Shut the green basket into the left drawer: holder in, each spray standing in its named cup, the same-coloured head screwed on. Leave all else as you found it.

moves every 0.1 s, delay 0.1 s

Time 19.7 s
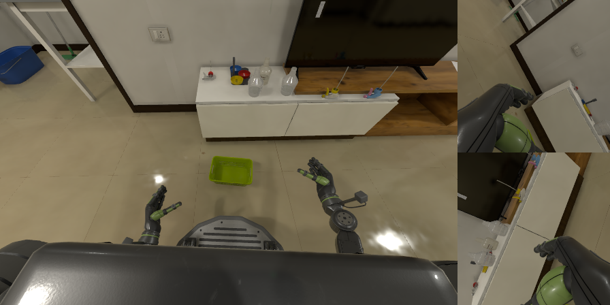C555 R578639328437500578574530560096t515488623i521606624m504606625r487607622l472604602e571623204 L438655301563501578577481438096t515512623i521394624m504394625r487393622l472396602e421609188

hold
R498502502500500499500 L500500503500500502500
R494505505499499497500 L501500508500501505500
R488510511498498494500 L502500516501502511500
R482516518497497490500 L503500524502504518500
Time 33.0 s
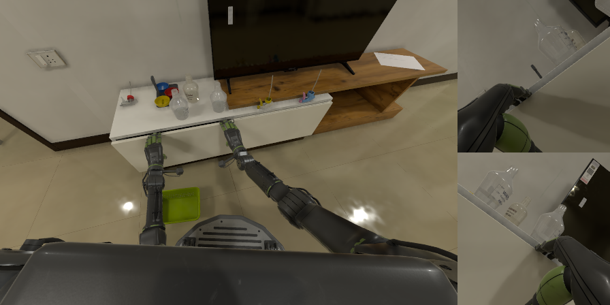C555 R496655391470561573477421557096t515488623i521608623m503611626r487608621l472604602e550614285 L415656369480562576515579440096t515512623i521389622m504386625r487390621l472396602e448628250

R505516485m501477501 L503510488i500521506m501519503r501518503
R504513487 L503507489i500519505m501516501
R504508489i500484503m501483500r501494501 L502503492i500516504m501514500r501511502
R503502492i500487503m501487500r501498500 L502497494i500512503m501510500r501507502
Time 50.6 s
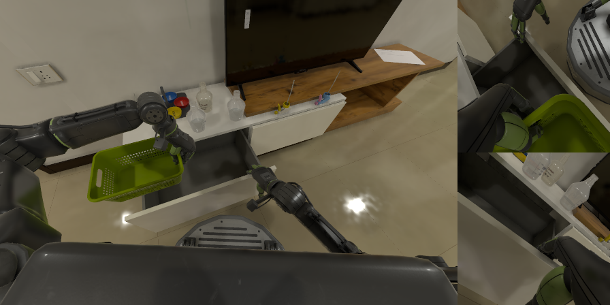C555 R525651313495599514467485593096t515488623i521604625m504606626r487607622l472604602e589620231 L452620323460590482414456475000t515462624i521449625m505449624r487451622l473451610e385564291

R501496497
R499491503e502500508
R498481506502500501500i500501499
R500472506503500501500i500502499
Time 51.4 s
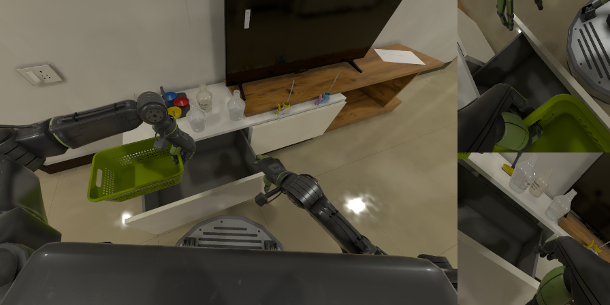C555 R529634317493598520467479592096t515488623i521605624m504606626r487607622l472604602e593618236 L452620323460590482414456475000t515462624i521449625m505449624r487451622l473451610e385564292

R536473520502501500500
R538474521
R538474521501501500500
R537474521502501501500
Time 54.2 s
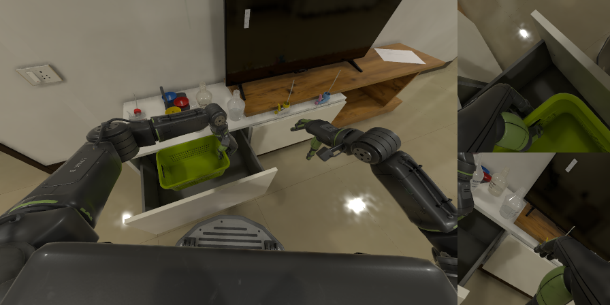C555 R563610336492597524470474592096t515488623i521606624m504606626r487607622l472604602e616594244 L490647343460590480413456475000t515462624i519449625m505449624r487451622l473451610e424578310

L499542501
L499542501
L500542501
L500542501
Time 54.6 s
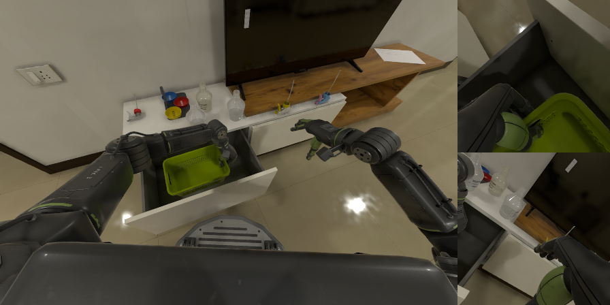C555 R563609336492597524470474592096t515488623i521606624m504606626r487607622l472604602e617594244 L489667344460590480413456475000t515462624i519449625m505449624r487451622l473451610e430587307

L499539501501499499500
L499534502502499497500e513513492
L498527502502500495500
L498521501502500494500
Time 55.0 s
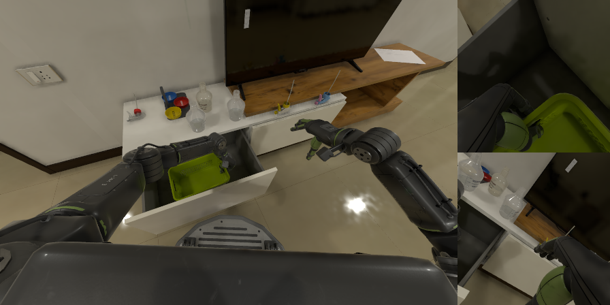C555 R563610336492597524470474592096t515488623i521606624m504606626r487607622l472604602e616594244 L489685344464592481412460474000t515462624i519449625m505449624r487451622l473451610e438596303

L498517501503500493500
L499514501503500493500
L498512501503500493500
L499511501503500493500
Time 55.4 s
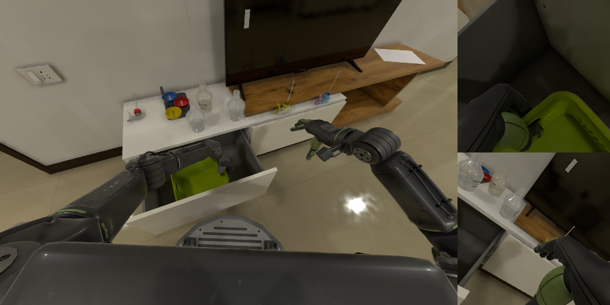C555 R563610336492597524470474592096t515488623i521606624m504606626r487607622l472604602e616594244 L489692345474595485408471473000t515462624i519449625m505450624r487451622l473451610e437601299

L499508501502500495500
L499504500501500497500
L500501500
hold
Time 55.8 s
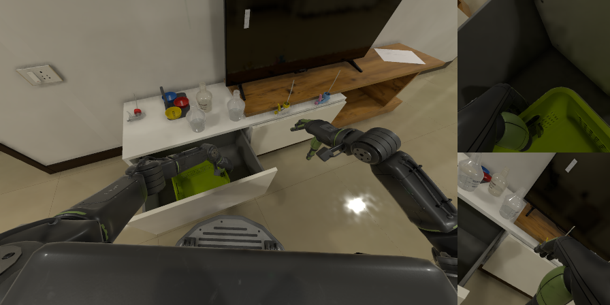C555 R563610336492597524470474592096t515488623i521606624m504606626r487607622l472604602e616594244 L489695345479597487407476472000t515461624i519449625m505450624r487451622l473451610e437603298

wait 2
Lt501487495i501509496m500502499
Lt501500500i500501500m500501500r500501500
Lt500502500i499498500m500498500r500498500l500498500
Lt500504500i499496500m500495500r500496500l500495500
Lt500509500i499484501m500492499r500481501l500488500
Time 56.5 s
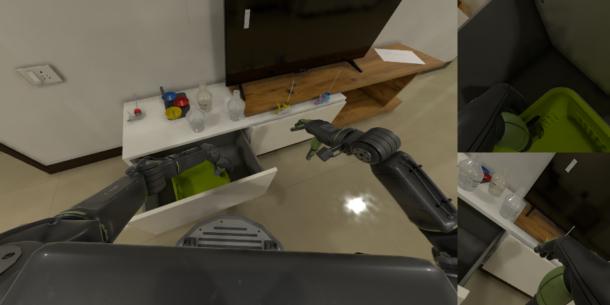C555 R563610336492597524470474592096t515488623i521606624m504606626r487607622l472604602e616594244 L489695345479597487407476472001t515464624i519447625m505448624r487450622l473450610e437603298

Lt500519500i501481500m500481501r500479500l499477500
Lt500514500i502482500m500482501l500481500
Li502491500m500486502r500490499l500489500
Lt500502500m499494501r500494500l501493499
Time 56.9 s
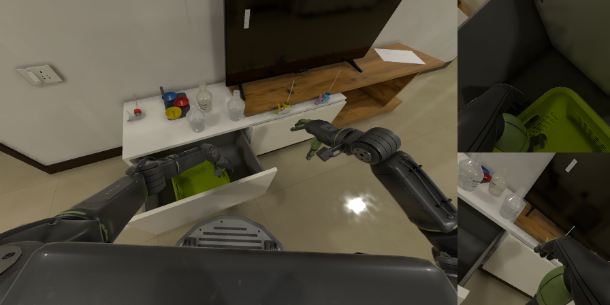C555 R563610336492597524470474592096t515488623i521606624m504606626r487607622l472604602e616594244 L489695345479597487407476472033t515479624i519430625m505432624r487431622l472430610e437603297

Li501499500
hold
Ll500499500
hold
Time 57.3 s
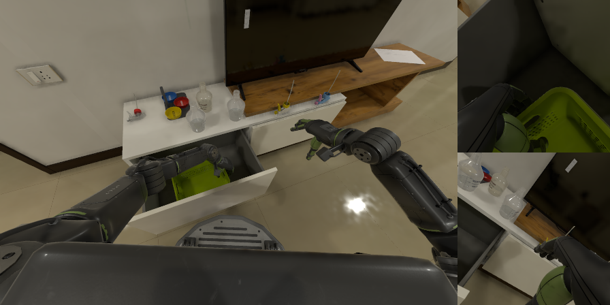C555 R563610336492597524470474592096t515488623i521606624m504606626r487607622l472604602e616594244 L489695345479597487407476472040t515481624i521426625m504426625r487425622l473423609e437603297

hold
L499496500
L499491500
L500485500
L500479499
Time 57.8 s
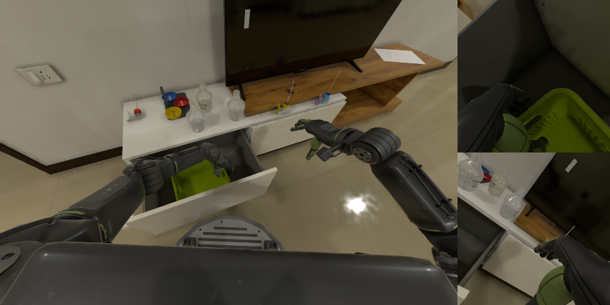C555 R563610336492597524470474592096t515488623i521606624m504606626r487607622l472604602e616594244 L489691345479597487407476472040t515481624i521426625m504426625r487425622l473423609e434601298

L499473499
L498468499e478485508
L496464499e477482508
L494461497e475482506
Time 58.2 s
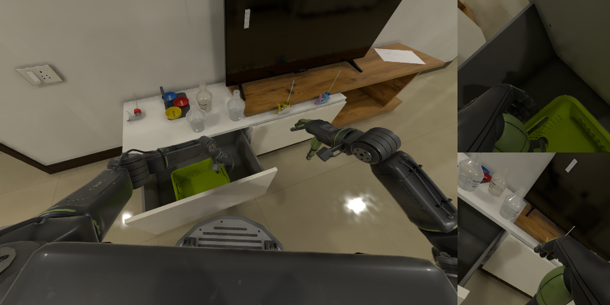C555 R563610336492597524470474592096t515488623i521606624m504606626r487607622l472604602e617594244 L488680345479597487407477472040t515481624i521426625m504426625r487425622l473423609e427597300

L491459496e474482504
L488457496e473481502
L486455496e474479501
L486454495
